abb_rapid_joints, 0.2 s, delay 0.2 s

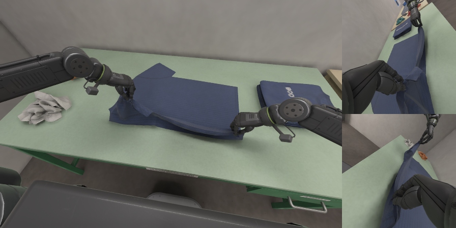R joints 68 71 -85 115 103 -51 -46, 417 -213 894, -2 -1 -100, 18 98 -1, 0, tips 13 34 105, 19 43 106, 3 43 105, -11 38 102, -24 40 92. L joints 92 74 -96 118 97 -50 -13, 460 229 985, -1 0 -100, -58 81 0, 0, tips 13 -34 105, 19 -45 106, 1 -44 106, -11 -38 102, -23 -39 92. Torso joints 721. Base. Head 9 54. Camera 125 11 1381, 57 9 -81, 15 -99 0
T_ROB_R: MoveAbsJ [68.4,70.6,-85.2,114.5,103.5,-51.0,-46.2], vmax, fine, tool0;
T_ROB_R: g_MoveTo 0.0;
T_ROB_R: Set_thumb [12.8,33.8,104.6];
T_ROB_R: Set_index [19.0,42.6,105.7];
T_ROB_R: Set_middle [2.7,42.6,105.1];
T_ROB_R: Set_ring [-10.7,38.2,102.0];
T_ROB_R: Set_little [-23.5,39.6,92.0];
T_ROB_L: MoveAbsJ [92.0,73.7,-95.7,117.8,96.9,-50.3,-13.4], vmax, fine, tool0;
T_ROB_L: g_MoveTo 0.0;
T_ROB_L: Set_thumb [12.8,-33.6,105.2];
T_ROB_L: Set_index [18.7,-45.3,106.4];
T_ROB_L: Set_middle [0.8,-43.7,105.6];
T_ROB_L: Set_ring [-10.7,-38.1,102.2];
T_ROB_L: Set_little [-23.3,-39.5,91.9];
Set_torso [720.6];
Set_base [0.0,0.0,0.0];
Set_head [8.6,54.3];

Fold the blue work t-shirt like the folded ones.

T_ROB_R: MoveAbsJ [66.4,75.2,-86.0,122.4,99.5,-47.7,-43.1], vmax, fine, tool0;
T_ROB_R: g_MoveTo 0.4;
T_ROB_R: Set_thumb [18.5,72.0,79.5];
T_ROB_R: Set_index [13.9,18.3,91.6];
T_ROB_R: Set_middle [4.3,32.0,99.4];
T_ROB_R: Set_ring [-10.4,38.5,102.6];
T_ROB_R: Set_little [-23.4,39.6,92.0];
T_ROB_L: MoveAbsJ [90.8,83.6,-94.3,128.7,100.5,-51.7,-21.3], vmax, fine, tool0;
T_ROB_L: Set_thumb [18.3,-74.0,78.9];
T_ROB_L: Set_index [15.3,-19.8,92.6];
T_ROB_L: Set_middle [4.1,-32.6,99.5];
T_ROB_L: Set_ring [-10.5,-37.8,101.6];
T_ROB_L: Set_little [-22.9,-39.9,91.8];
Set_base [-0.1,-0.2,0.0];
